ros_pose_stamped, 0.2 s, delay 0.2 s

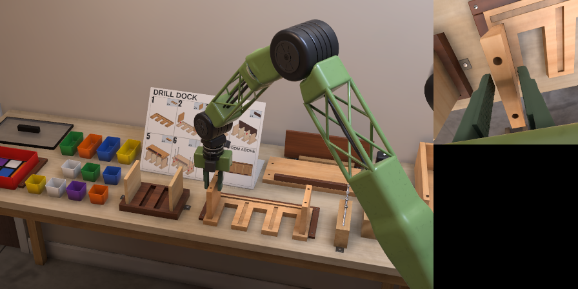R 863 6 94, 0 0 -100, -83 -56 0, 32. Base. Camera -308 1034 1224, 64 -57 -53, -66 -75 1
pose: {position: {x: 0.8632, y: 0.0056, z: 0.0944}, orientation: {x: 0.884, y: -0.468, z: -0.001, w: 0.002}}
gripper: {position: 0.0322}
base: {forward: 0.0000, left: 0.0000, turn_left: 0.000}

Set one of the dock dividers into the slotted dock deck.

pose: {position: {x: 0.8713, y: 0.0110, z: 0.1530}, orientation: {x: 0.884, y: -0.468, z: -0.001, w: 0.000}}
gripper: {position: 0.0292}
